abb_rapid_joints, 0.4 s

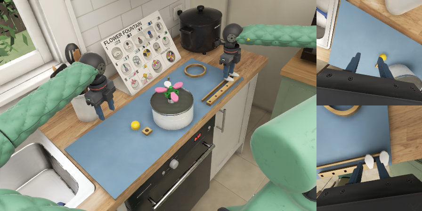R joints 107 58 -102 106 -81 89 -154, 750 -344 65, 0 0 -100, 36 -93 0, 39. L joints 123 55 -110 114 109 -90 89, 686 279 160, -1 0 -100, 56 -83 -1, 50. Torso joints 553. Camera -57 337 799, 70 -26 -67, -42 -90 -10
T_ROB_R: MoveAbsJ [106.9,58.4,-102.3,106.4,-81.2,89.4,-154.3], vmax, fine, tool0;
T_ROB_R: g_MoveTo 38.7;
T_ROB_L: MoveAbsJ [122.7,55.3,-110.0,113.5,109.2,-89.8,89.2], vmax, fine, tool0;
T_ROB_L: g_MoveTo 50.2;
Set_torso [553.2];

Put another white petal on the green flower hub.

T_ROB_R: MoveAbsJ [106.1,58.6,-102.4,106.8,-82.1,88.5,-154.6], vmax, fine, tool0;
